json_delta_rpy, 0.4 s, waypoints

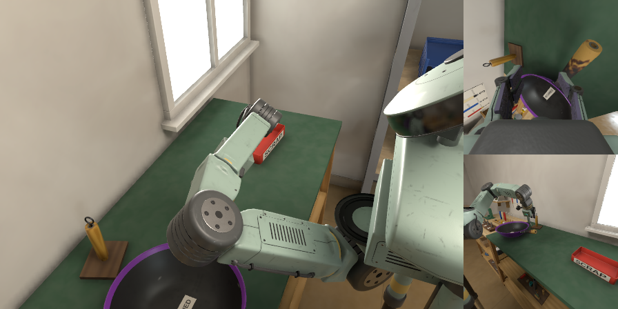R 615 -86 190, 48 33 -81, -74 -33 -58, 66. Base. Camera 268 512 845, 33 -71 -62, -92 -39 -4

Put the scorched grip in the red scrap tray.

{"arm": {"position": {"x": -66.6, "y": -45.8, "z": -27.1}, "rotation": {"roll": 6.0, "pitch": -0.1, "yaw": -7.6}}, "base": {"forward": -0.2, "left": -0.2, "turn_left": 0.0}}
